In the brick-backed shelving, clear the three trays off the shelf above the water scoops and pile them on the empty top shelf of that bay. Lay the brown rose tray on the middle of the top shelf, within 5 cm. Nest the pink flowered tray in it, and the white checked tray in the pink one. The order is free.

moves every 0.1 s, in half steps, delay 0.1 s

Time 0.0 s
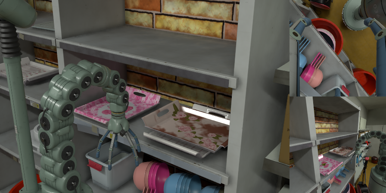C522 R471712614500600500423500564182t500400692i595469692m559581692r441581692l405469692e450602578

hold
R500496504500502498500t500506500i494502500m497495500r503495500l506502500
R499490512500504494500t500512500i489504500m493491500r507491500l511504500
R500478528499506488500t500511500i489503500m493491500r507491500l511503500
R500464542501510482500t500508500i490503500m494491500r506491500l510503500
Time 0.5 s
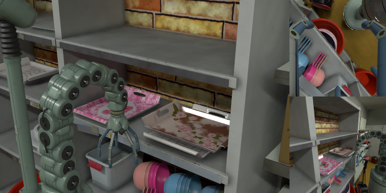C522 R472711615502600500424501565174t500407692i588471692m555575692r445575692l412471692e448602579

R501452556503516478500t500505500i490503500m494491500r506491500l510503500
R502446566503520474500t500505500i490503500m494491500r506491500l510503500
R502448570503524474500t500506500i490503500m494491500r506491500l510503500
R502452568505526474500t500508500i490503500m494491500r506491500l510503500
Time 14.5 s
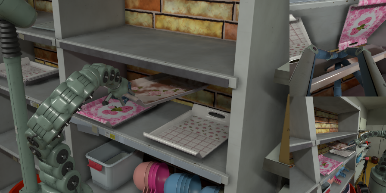C522 R478654649518562577496423563002t500490691i509497691m504506692r498503691l495498692e446603540

R450462459506462492500t501527486m480465476l544511471e520542437
R450464461506464494500t501527486m480465476l544511471e517538447
R448468461506464494500m480465476l544511471e507530454
R446468461506462496500m480465476l544511471e500520460
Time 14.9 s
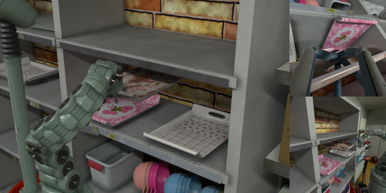C522 R465648641496562578478423560002t500490691i509497691m504506692r498503691l495498692e454609530

R442468459506462496500t501527486m480465476l544511471e496512466
R440468461506462498500t501527487m480465476l544511471e498512470
R438468463508462498500t501527486m480465476l544511471e509516475
R434472464508462500500t501527486m480465476l544511471e513522477
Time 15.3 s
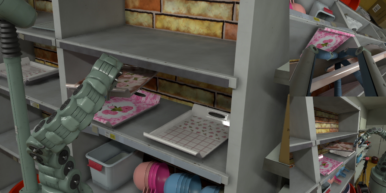C522 R450642632474563573463424553002t500490691i509497691m504506692r498503690l495498692e455608527

R430472464508460500500t501527486m480465476l544510471e515524481
R428472466508460500500t501527486m480465476l544510471e517526485
R420476466508460502500t501527487m480465476l544510471e513524487
R414478467506460504500t501527486m481465476l544510471e514526491
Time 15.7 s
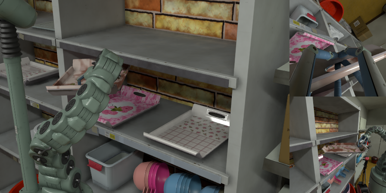C522 R434638624455564562449424541002t500490691i509497691m504506692r498503690l495498692e459607528

R410480467506462504500t501527486m481465476l544510471e512526493
R406484467508462504500t501527487m481465477l544510472e508526494
R400492470506464504500t501527487m481465477l544510472e502526494
R400498474506468504500t501527487m481465477l544510472e500526496
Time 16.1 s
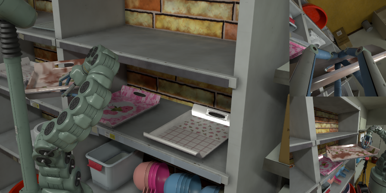C522 R413637617439564547441424528002t500490691i509497691m504506692r498503690l495498692e460606532

R409504479506474504500t501527487m481465477l544510472e498526496
R425504484506482506500t501527487m481465477l544510472e499528490
R449500491508490506500t501527487m481465477l544510472e501530484
R472496498508494506500t501527487m481465477l544510472e505532480
